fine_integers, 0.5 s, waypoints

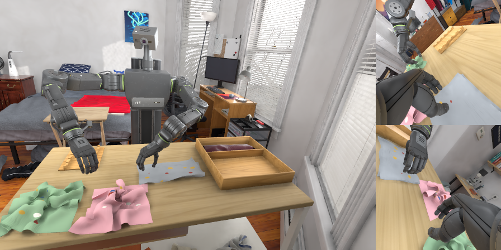R 629 -238 72, 5 5 -100, 77 64 7, 28, tips 13 19 104, 18 60 105, 3 60 105, -11 60 102, -23 62 92. L 602 -28 44, 0 0 -100, 0 100 0, 30, tips 12 -18 105, 18 -61 106, 4 -60 105, -11 -61 102, -23 -63 92. Base. Camera 1273 -71 499, -89 26 -37, 25 96 8
62923,-23823,7185,13183,28224,961,2801,1276,1896,10427,1758,5960,10499,345,5955,10501,-1066,6034,10212,-2328,6160,9198,60167,-2821,4388,-56,31376,6,2997,1244,-1792,10451,1782,-6062,10565,355,-6036,10544,-1096,-6102,10229,-2286,-6288,9197,0,0,0

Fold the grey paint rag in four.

62926,-23817,7182,13185,28225,962,2810,1231,1882,10396,1755,5943,10498,345,5891,10454,-1068,6029,10216,-2322,6146,9198,59971,-3887,1915,-54,31376,8,3124,1252,-1707,10452,1780,-6124,10564,355,-6136,10544,-1093,-6138,10228,-2288,-6353,9195,-9,-4,0
